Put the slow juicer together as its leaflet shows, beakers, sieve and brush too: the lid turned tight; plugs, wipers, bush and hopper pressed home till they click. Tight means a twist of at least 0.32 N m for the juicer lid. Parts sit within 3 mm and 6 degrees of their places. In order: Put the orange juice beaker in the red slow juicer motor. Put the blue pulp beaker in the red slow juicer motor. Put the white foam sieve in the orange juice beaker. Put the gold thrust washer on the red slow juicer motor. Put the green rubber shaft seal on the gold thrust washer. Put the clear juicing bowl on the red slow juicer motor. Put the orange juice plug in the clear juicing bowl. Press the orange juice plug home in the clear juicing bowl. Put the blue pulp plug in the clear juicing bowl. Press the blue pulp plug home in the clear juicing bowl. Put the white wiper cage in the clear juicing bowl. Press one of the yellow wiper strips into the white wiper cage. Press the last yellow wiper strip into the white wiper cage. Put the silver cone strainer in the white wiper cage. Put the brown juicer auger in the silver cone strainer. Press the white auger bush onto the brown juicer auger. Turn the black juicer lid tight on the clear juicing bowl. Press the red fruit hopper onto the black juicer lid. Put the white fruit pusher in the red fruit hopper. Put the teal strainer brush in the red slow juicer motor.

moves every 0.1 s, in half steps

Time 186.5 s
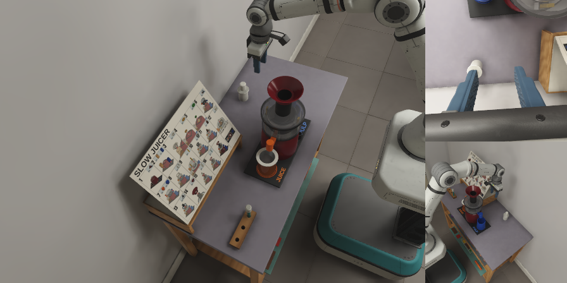C557 R524714458501600500452500412044e602627416

R466582573
R467584572
R466586569
R467590567
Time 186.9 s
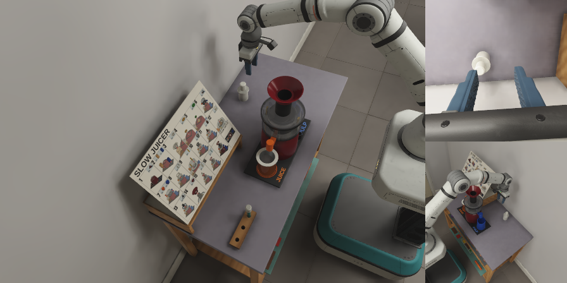C557 R516733474501600500452500412044e592641427

R469592566
R471594562
R471594558
R476596551
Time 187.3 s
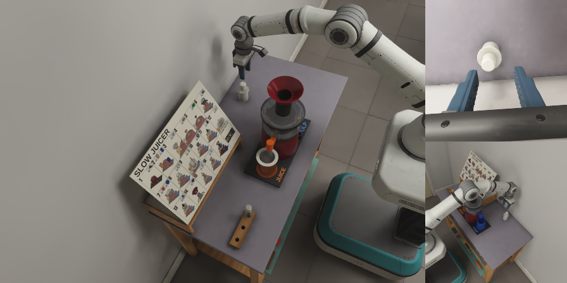C557 R510753487501600500452500412044e583659436

R481592543
R487574527
R493552514
R498526506
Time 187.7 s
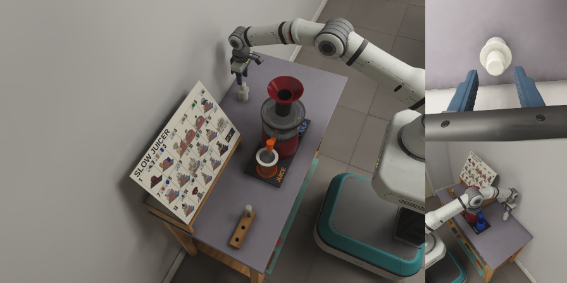C557 R508767492501600500452500412044e579673441

hold
hold
hold
hold
R498512499
